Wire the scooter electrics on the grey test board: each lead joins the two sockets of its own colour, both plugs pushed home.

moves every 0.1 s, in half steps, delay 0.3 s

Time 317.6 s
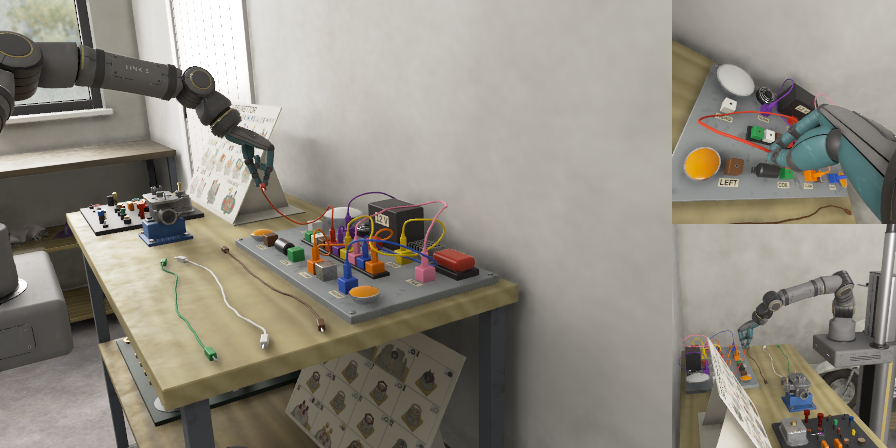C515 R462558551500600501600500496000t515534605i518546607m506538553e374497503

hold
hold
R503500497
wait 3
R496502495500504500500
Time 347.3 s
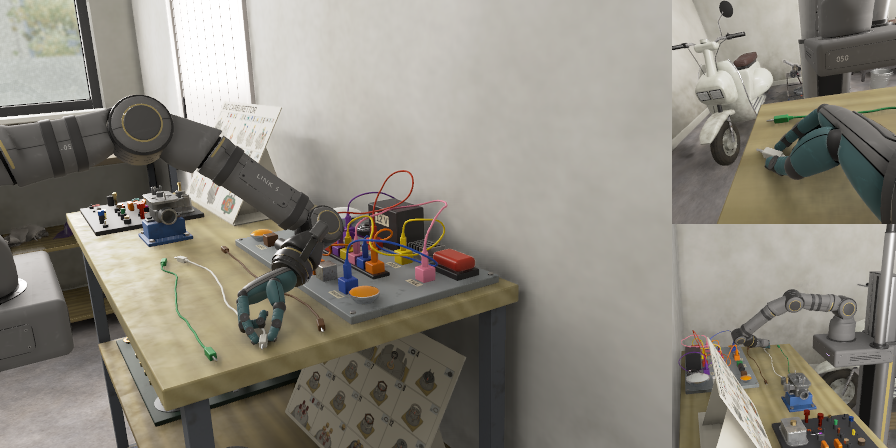C515 R472592448513558420401500484001t514529605i513551606m506537562e429523479

Rt501515494i503484493m500500497
Ri502486494
Rt500514495m500500497
Rm500500497
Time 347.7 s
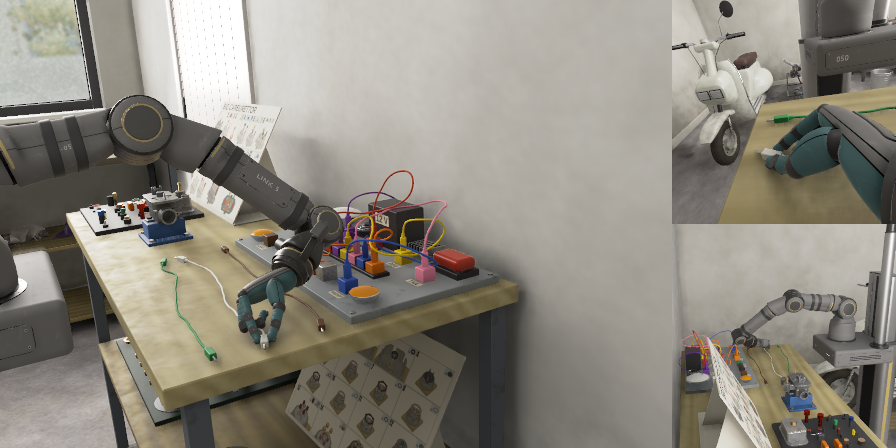C515 R472592448513558420401500484000t514530605i514548606m506537561e429523479

hold
hold
R501498502m500500497
R501490502502500499500
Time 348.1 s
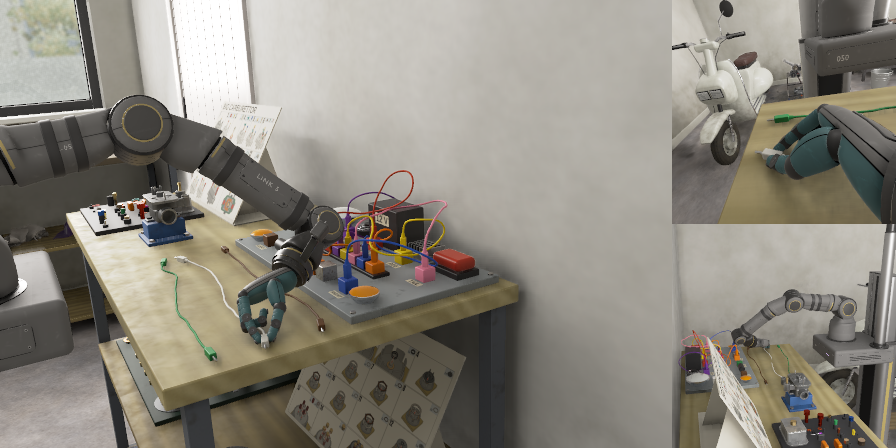C515 R472592448513558420401500484000t514530604i513548606m506537557e430523479

R501476504502502499500
R502460506505504496500t501510497i502490496m500501498
R502446512509512488500t500506498i501493498
R502436518515520482500t501507498m500501500
R505430528520526478500m500500501e485442488
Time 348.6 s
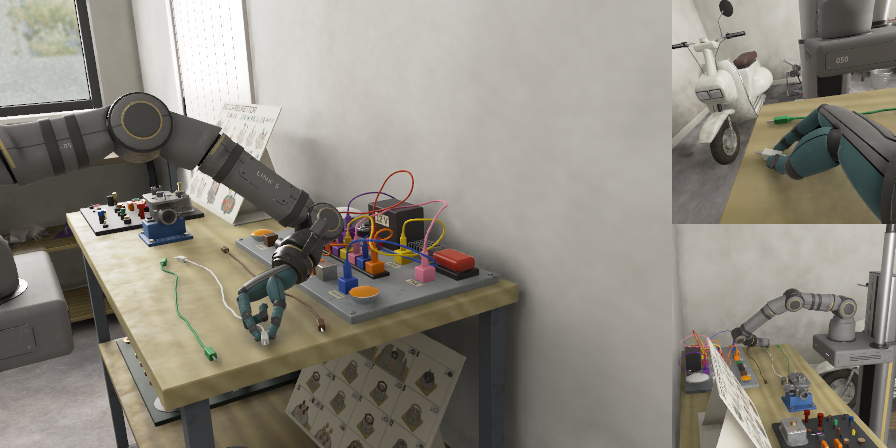C515 R473590448513559420401500484000t513530604i513548606m506537554e429520479

R508432535521528476500t501507498
R509436544522528473500
R510440547522528473500
R510446552523528475500
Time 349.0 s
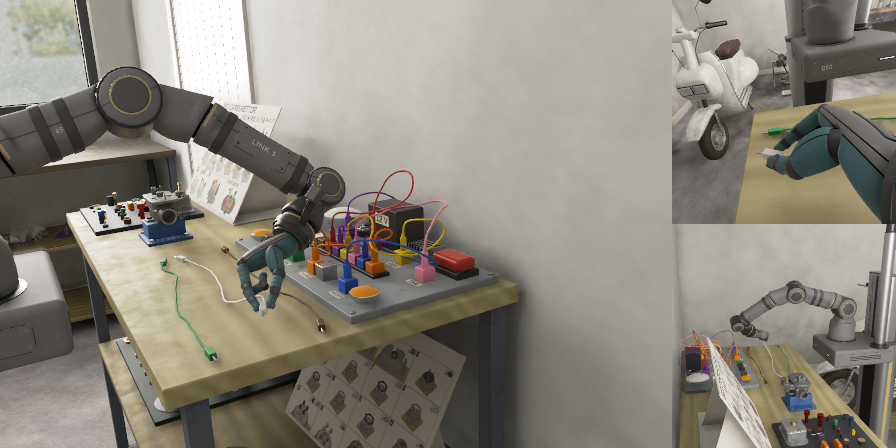C515 R473578453510566425401513498000t513530604i513549606m506538554e427509477

R511450556523528475500
R510456560523528475500
R512458564523528475500
R512464566523530475500
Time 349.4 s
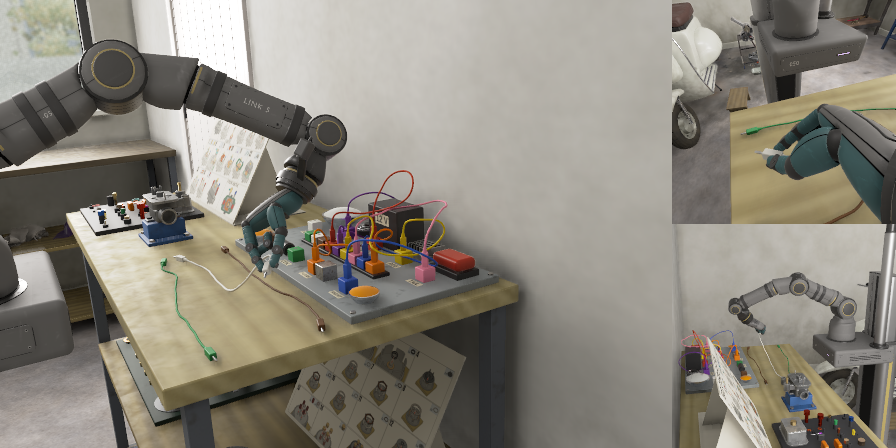C515 R475568462509574434406528519000t513530604i513549606m506538554e424501474

R512468566523530475500
R513472568522528473500
R512474570522528473500
R512478570523528475500
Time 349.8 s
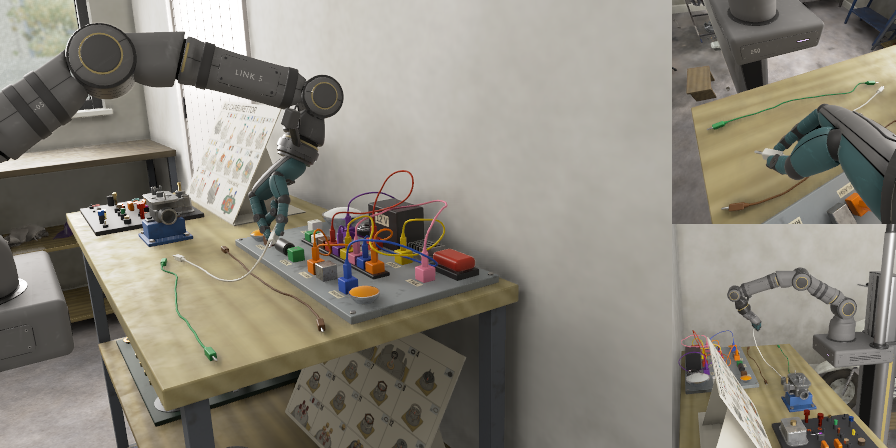C515 R477560475511582444417539541000t513530604i513549606m506538554e421496473

R512482570523528475500
R512486572523528475500
R510486573522528473500
R512490572522528473500
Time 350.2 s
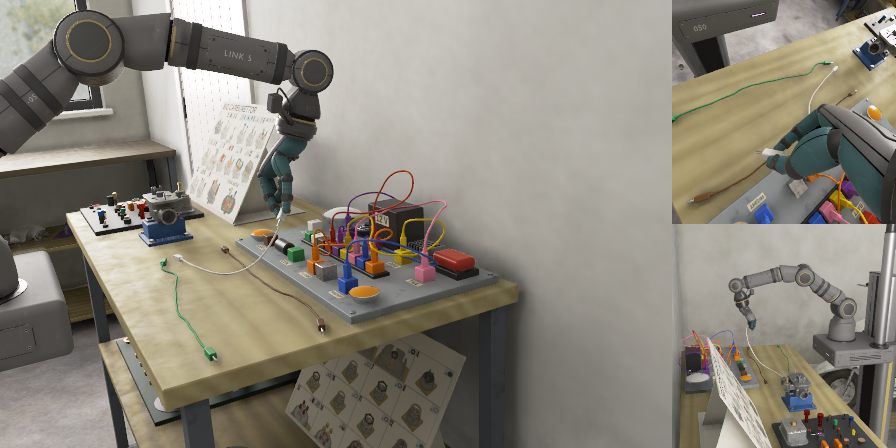C515 R479556488515587454434544561000t513530604i513549606m506538554e418492473

R512494572522528473500t501508498i501491497
R512498572525528474500t502509497i502489496e470480512
R510500573525528474500t502511497i502488496m500500499
R510504573522528473500t501512496i502487495
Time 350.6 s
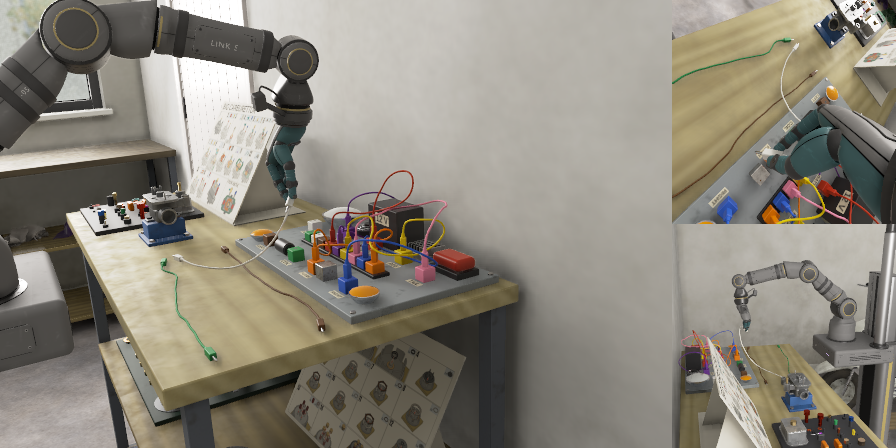C515 R481554503523590463454544578000t513530604i513549606m506538554e413487474

R513506574522528473500t501514495i502486494
R513512574522528473500
R510516573522528473500
R510522571522528473500
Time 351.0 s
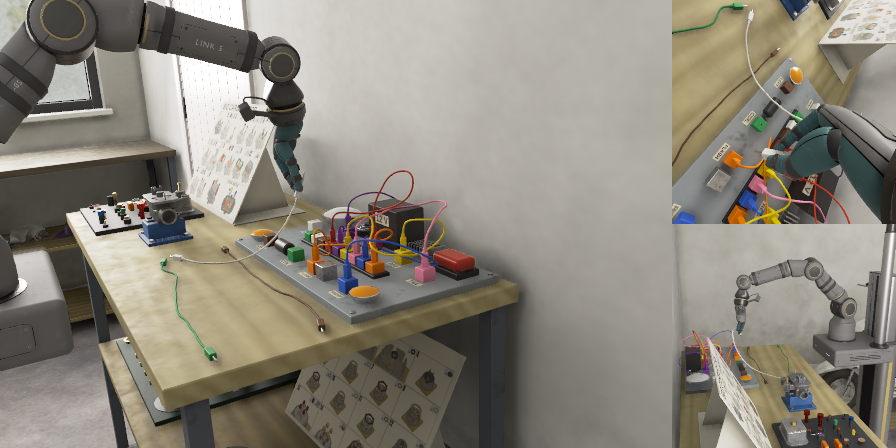C515 R484554517532590471477537590000t514530605i513548606m506538553e408485476

R509526569524528472500
R510532566524528472500
R511540562522526473500
R508548554521526476500
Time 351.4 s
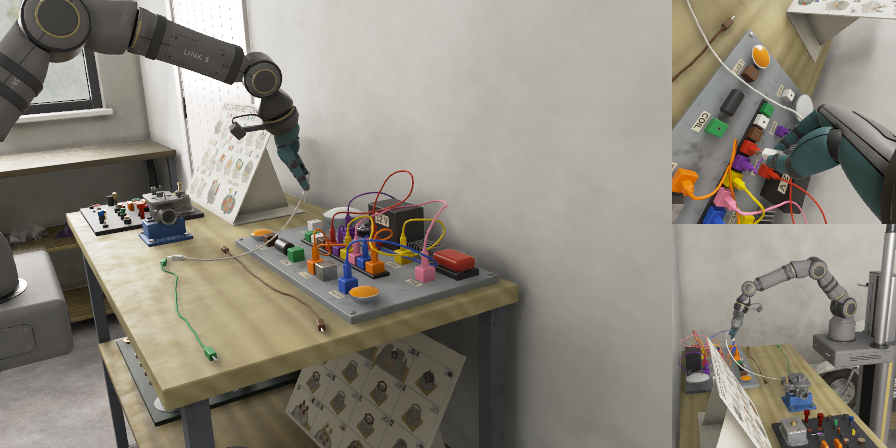C515 R486558531543588478500525597000t514531604i513548606m506538553e404485480

R506554542519524476500
R504552528517520481500
R503546516511512488500
R503534508506506494500t501512496i502488496
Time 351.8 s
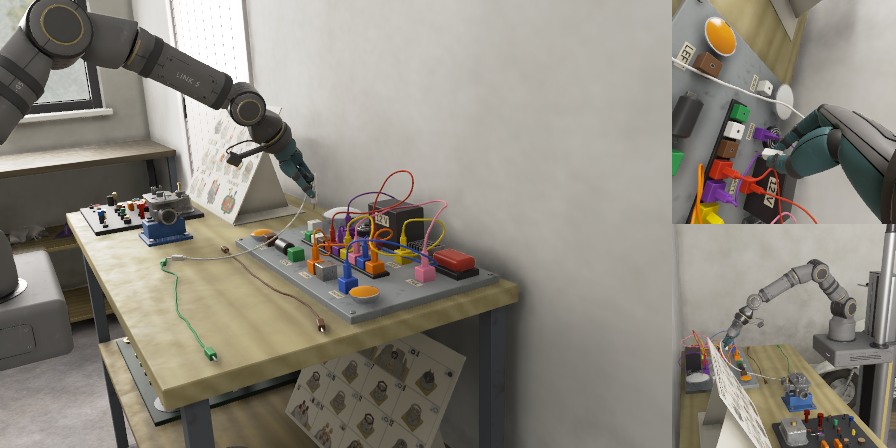C515 R488565543553583482520509598000t514531604i513548606m506538553e402488487

R501522502t501507498i501492498
Rt501506498i501493498
Rm500500501
hold
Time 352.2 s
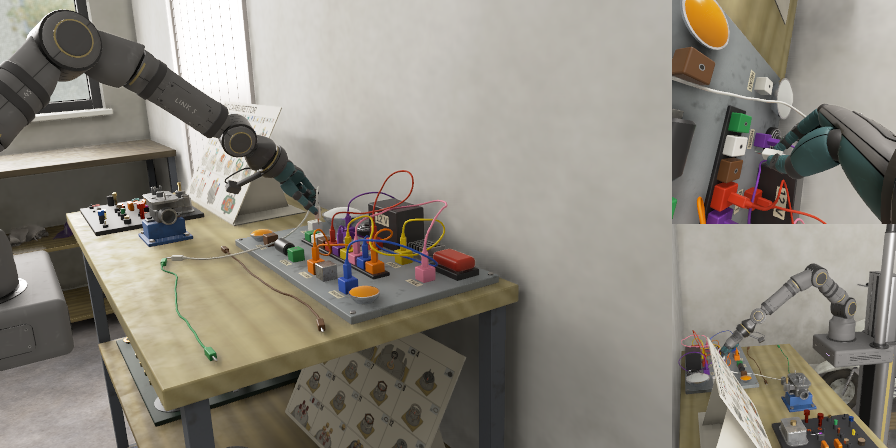C515 R489573546558580483528500596000t514531604i513549606m506538553e404492489

hold
R499504498
R497508499501500502500
R497512499501500504500
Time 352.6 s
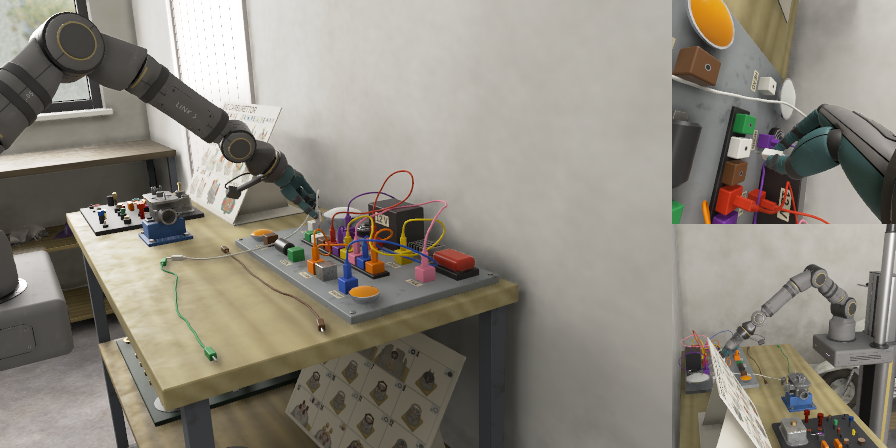C515 R488574546558580483528500596000t514530604i513549606m506538554e404492489

R497512499501500504500
R502510499
R504508499
R504506501
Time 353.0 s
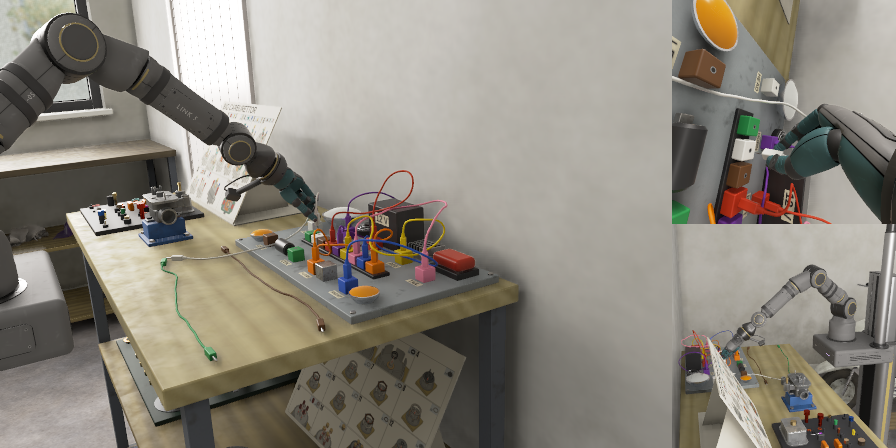C515 R488576546556581483528500596000t514530604i513549606m506538554e405492489

R503506501
R502506499
R499508498
R501506497
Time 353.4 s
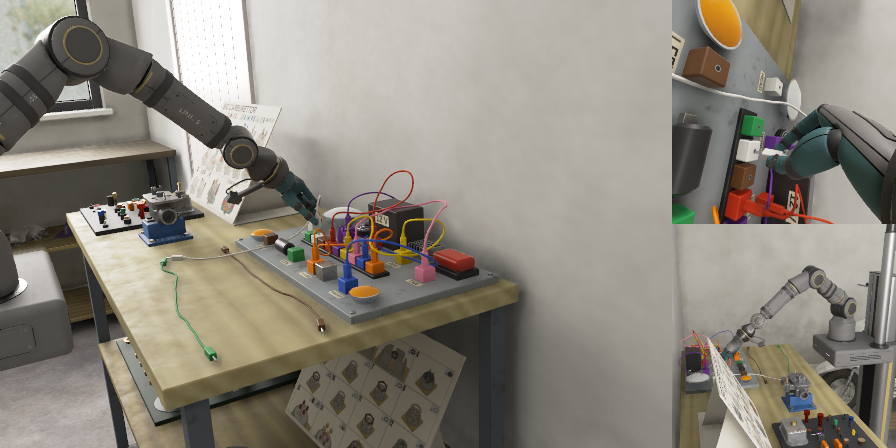C515 R488578546556581483528500596000t514530604i513549606m506538554e406493489

hold
Rt501508498i501491497
Rt502510497i502490496
Rt502511497i502489496m500500499
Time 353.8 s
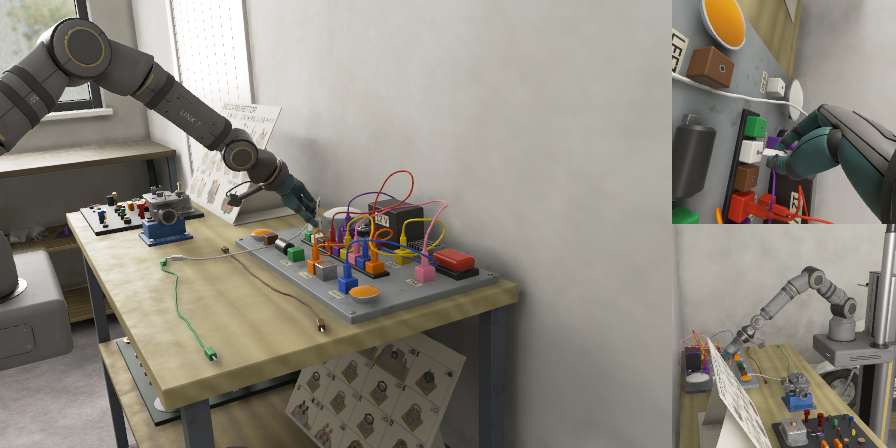C515 R488579546556581483528500596000t513530604i513549606m506538554e406494489

R501506497t503518493i503482492
R501512497t504527487i505473486
R501518496t504529485i504470483
R500520494t503528485
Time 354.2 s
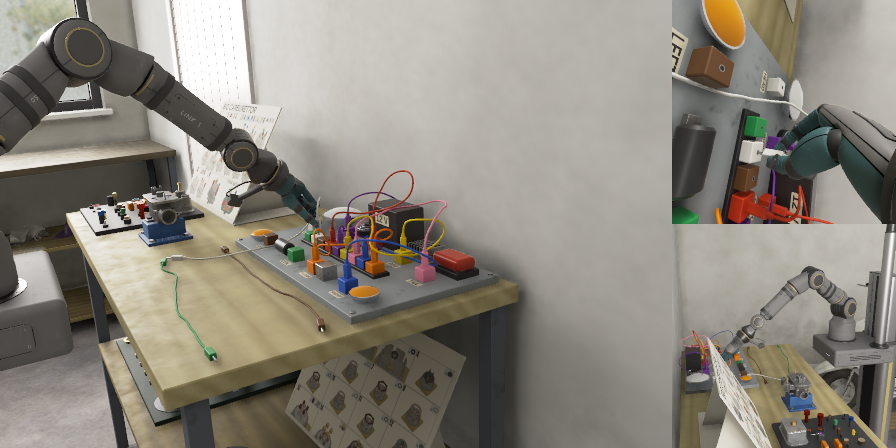C515 R488579546556581483528500596000t513531604i515548606m506538554e406494489

R500520494499500503500i504470483
R502522493
R504522492
R503524490
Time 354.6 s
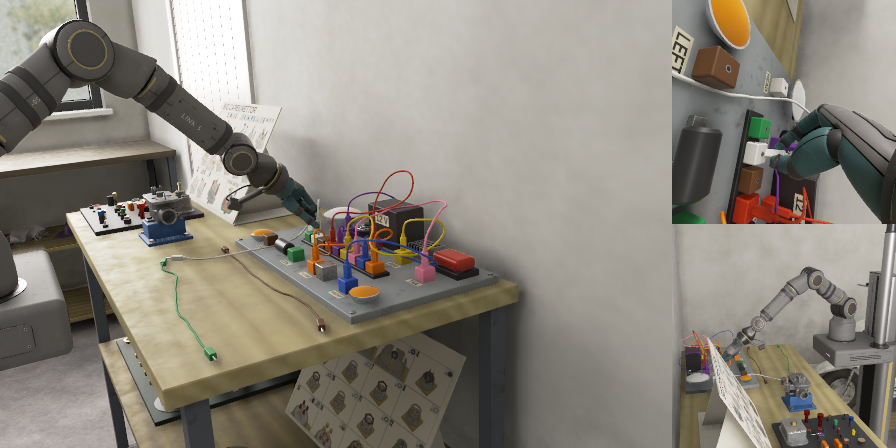C515 R488580546557581484528500596000t509533603i514548606m506538553e408494488

R503526490
R504526492
R506526492
R505524490t512526487
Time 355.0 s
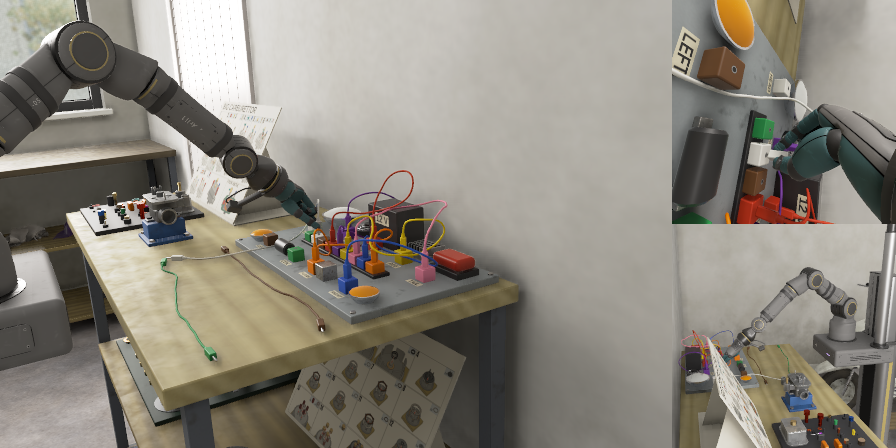C515 R488582546557581484528499596000t506533603i514548606m506538553e409495488

R504520492
R505514496t511526487
R504508499
R504502499
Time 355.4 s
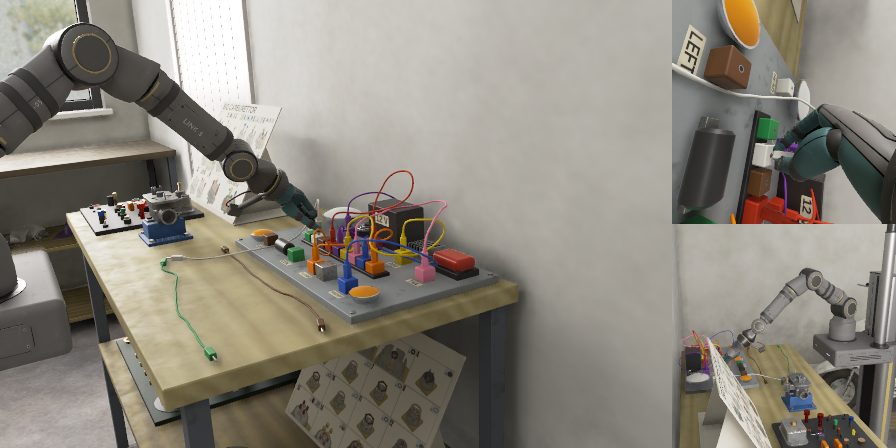C515 R488583546557581484528499596000t505533602i514548606m506538553e409495488

R504500499
hold
hold
hold
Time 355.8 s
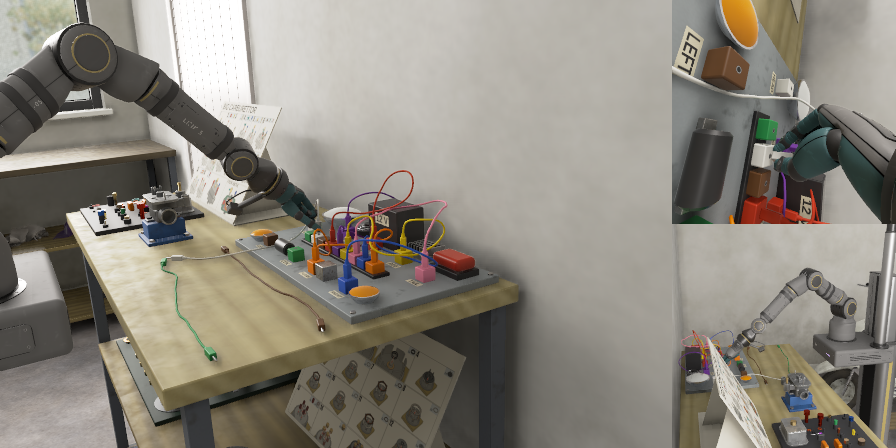C515 R488583547556581484528500596000t505532603i514547605m506538553e408495489

R503502497t505515495i502485494
R503500497t500501500i500499500
Rt500499500i500501500
Rt501499500i501501500
R499494498t501499499i500502499
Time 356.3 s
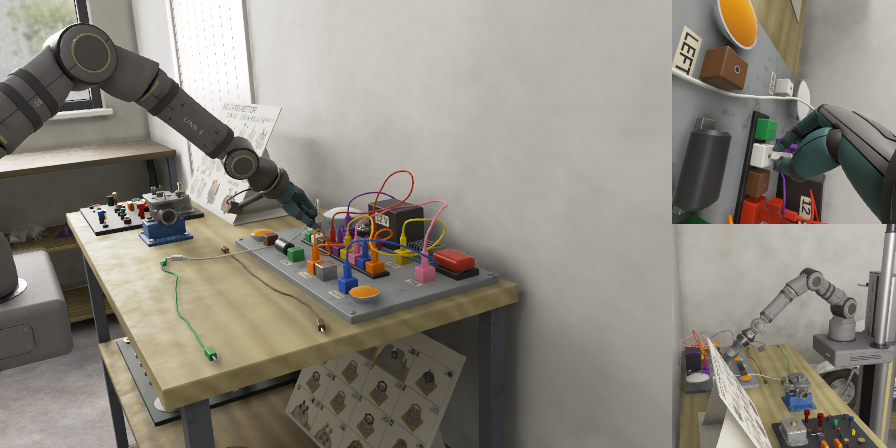C515 R488582547556581483528500596000t505531603i513547605m506538553e408495489

R494486500t501498500i500502500
R488478502t504492500i499508499m500500502
R484476503t506492501i499508500m500497504
Rt506495501i499506500m500499506
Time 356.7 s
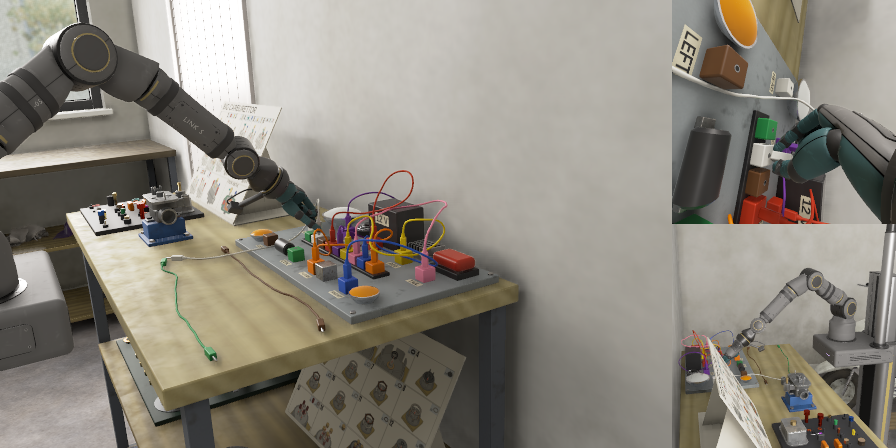C515 R488582546556581483528501596002t505529603i514550605m506538553e407495489

R496492499i499502500m499500505
Rm499501505
Rt501500500m500500502
Rt501500500m500500502
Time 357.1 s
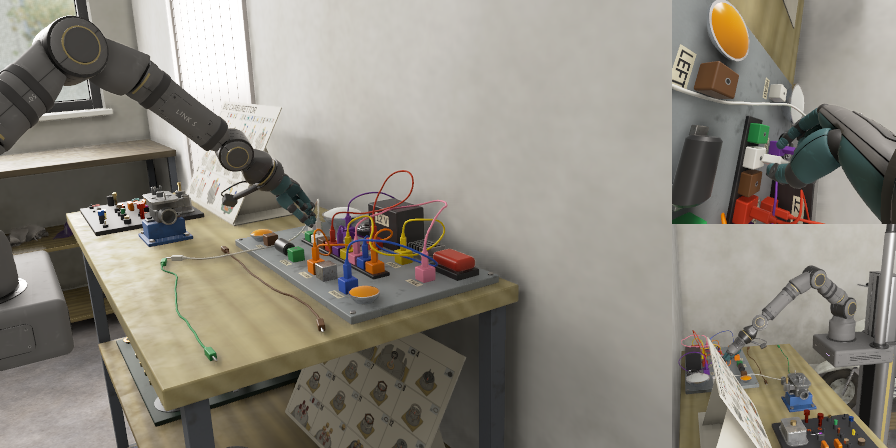C515 R485579547556581483528501596012t511522604i513557605m506536558e404493490

R502500499t501501500m500500502
R504500499501496504500t501507499i501494499m500500501
R505500496501492508500t500502500i500499500m500500501
R509498495503486514500t501505499i501495499
R511498494503480520500t501511497i501489497m500500498
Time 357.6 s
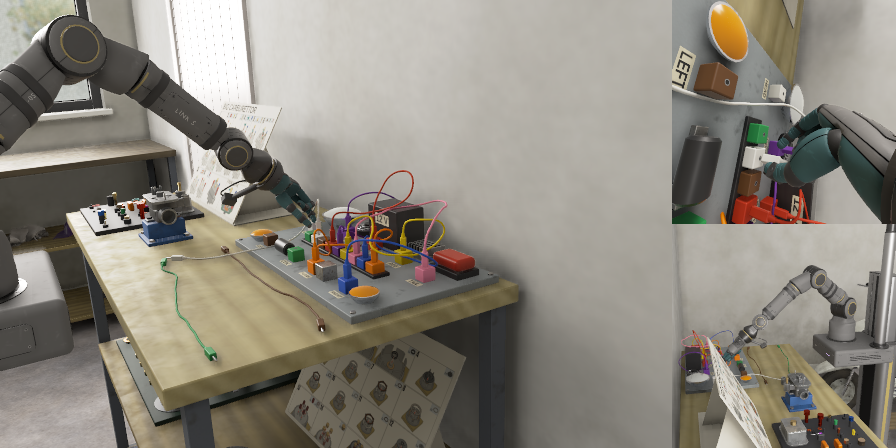C515 R485578547556581483528501596011t512522604i513557605m505536562e405493489

R516498492505476526500t501500500i500499500m500501500
R516498492505474528500t500504499i500496499m500500499
R514498493507476525500t499492502i499507502m500500501e545526465
R511500496507480519500
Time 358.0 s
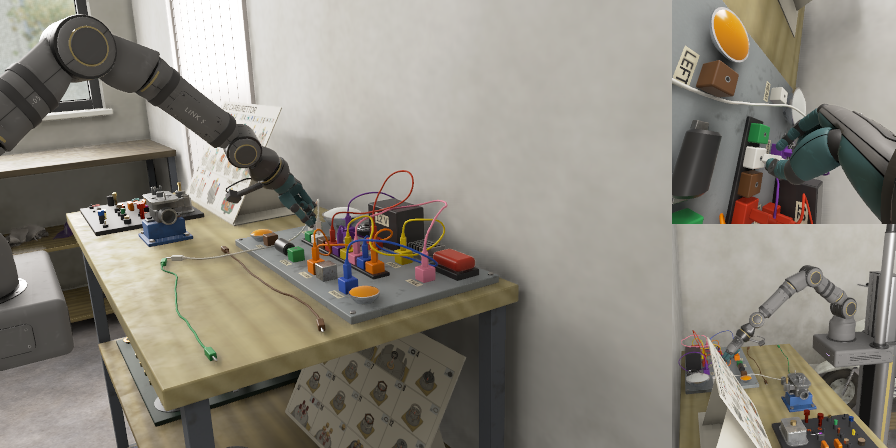C515 R487579547549587489518502598000t513531603i514549603m505536561e414493481

R506502498505488513500t499493502i499506502
R503504497t500497501i500502501
R501502497501498502500t500499500
hold
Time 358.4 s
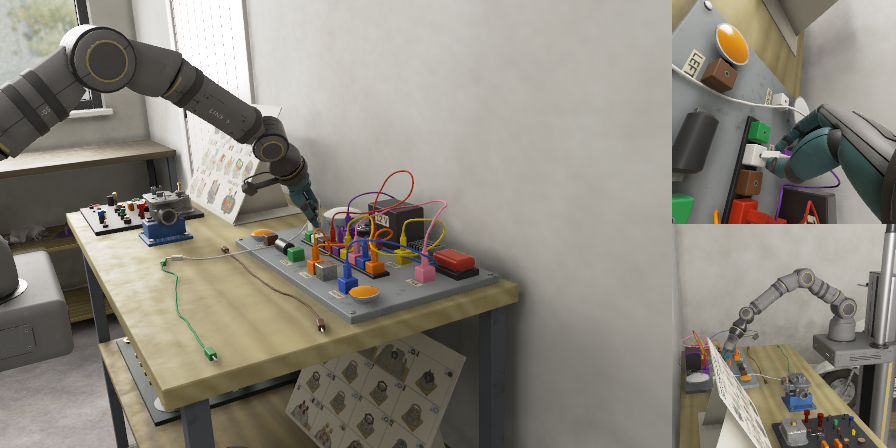C515 R489579546536593498504500600007t513525604i513554605m505536562e421498476

R500500500m500500501
Rt500506500i500493500
Rt500505500
Rt500505500i501493500
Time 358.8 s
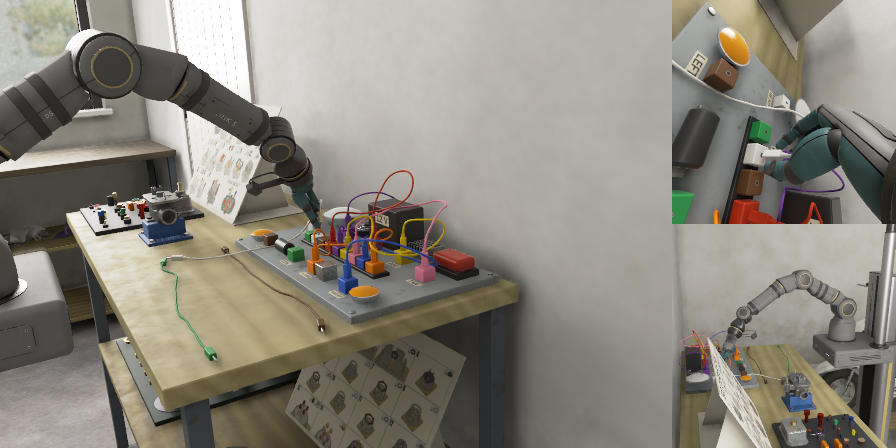C515 R489579546535594499502500600009t513523604i513555606m505536562e421498476

Rt500505500i501493499
Rt500505500i500498499
Rt500506498i501491497
Rt502518493i504479492m500500498
